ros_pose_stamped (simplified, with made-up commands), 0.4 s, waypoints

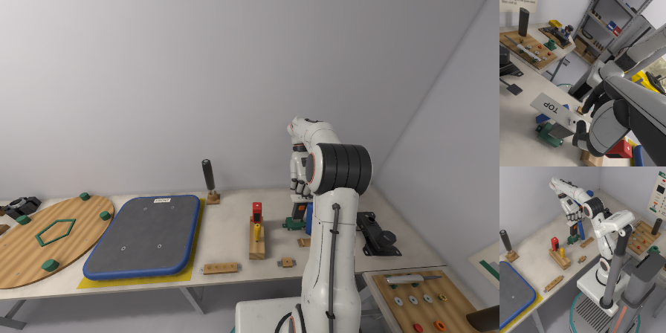R 533 -129 1003, 0 0 -100, -100 -2 0, 7, tips 24 46 155, 25 88 156, 9 61 104, -14 59 92, -31 57 82. Base. Camera 28 150 1566, 78 -5 -62, -7 -100 0
pose: {position: {x: 0.5333, y: -0.1285, z: 1.0025}, orientation: {x: 0.714, y: -0.700, z: -0.001, w: 0.000}}
gripper: {position: 0.0074}
thumb: {thumb_x: 0.0242, thumb_y: 0.0457, thumb_z: 0.1545}
index: {index_x: 0.0252, index_y: 0.0877, index_z: 0.1562}
middle: {middle_x: 0.0093, middle_y: 0.0610, middle_z: 0.1041}
ring: {ring_x: -0.0142, ring_y: 0.0586, ring_z: 0.0917}
little: {little_x: -0.0306, little_y: 0.0567, little_z: 0.0818}
base: {forward: 0.0000, left: 0.0000, turn_left: 0.000}

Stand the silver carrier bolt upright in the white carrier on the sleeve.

pose: {position: {x: 0.5285, y: -0.1306, z: 1.0280}, orientation: {x: 0.805, y: -0.592, z: 0.047, w: 0.000}}
gripper: {position: 0.0075}
thumb: {thumb_x: 0.0244, thumb_y: 0.0454, thumb_z: 0.1545}
index: {index_x: 0.0252, index_y: 0.0875, index_z: 0.1561}
middle: {middle_x: 0.0083, middle_y: 0.0616, middle_z: 0.1053}
ring: {ring_x: -0.0142, ring_y: 0.0576, ring_z: 0.0928}
little: {little_x: -0.0306, little_y: 0.0556, little_z: 0.0845}
base: {forward: -0.0002, left: 0.0001, turn_left: 0.000}
